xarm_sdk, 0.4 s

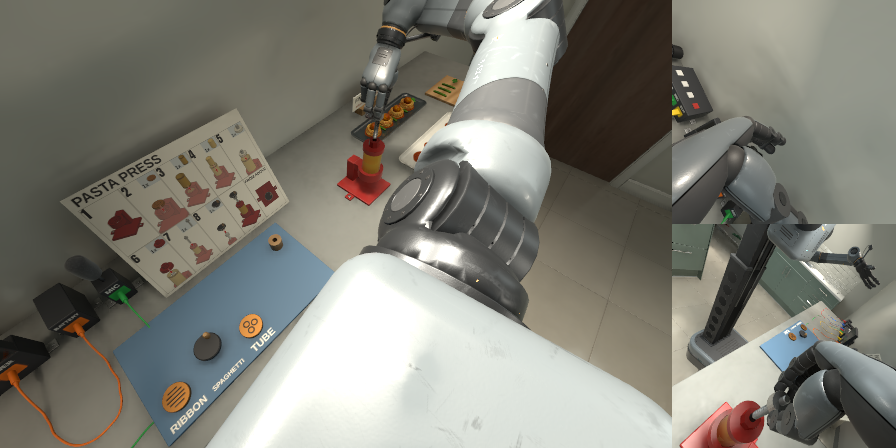R 348 -630 280, 1 1 -100, -10 100 0, 19, tips 18 27 123, 25 64 125, 6 61 125, -14 43 56. L 475 281 495, 50 -87 4, -82 -45 36, 96, tips 17 13 122, 29 -106 123, 6 -107 125, -18 -107 121. Base. Head -56 55. Camera 90 -60 681, 32 -47 -82, -83 -56 0
right.set_servo_cartesian([347.9, -630.3, 280.4, 179.8, 0.8, -174.4])
right.set_gripper_position(164)
right.move_thumb(17.5, 27.3, 123.5)
right.move_index(25.0, 63.8, 124.7)
right.move_middle(5.6, 60.9, 124.9)
right.move_ring(-13.6, 42.7, 56.2)
left.set_servo_cartesian([474.8, 280.8, 495.1, 84.1, -68.8, 35.2])
left.set_gripper_position(850)
left.move_thumb(16.9, 12.6, 122.0)
left.move_index(29.1, -105.9, 123.5)
left.move_middle(5.6, -106.9, 124.6)
left.move_ring(-18.0, -107.0, 121.0)
base.move(0.0, 0.0, 0.0)
head.move(-56.1, 55.2)

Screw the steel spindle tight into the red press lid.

right.set_servo_cartesian([347.6, -630.4, 271.2, 179.8, 0.8, -174.4])
right.set_gripper_position(32)
right.move_thumb(19.5, 43.2, 119.4)
right.move_index(24.1, 56.5, 122.8)
right.move_middle(5.6, 53.4, 121.9)
right.move_ring(-13.4, 42.3, 56.6)
left.set_servo_cartesian([474.8, 281.0, 495.1, 84.0, -68.8, 35.3])
head.move(-55.9, 55.2)
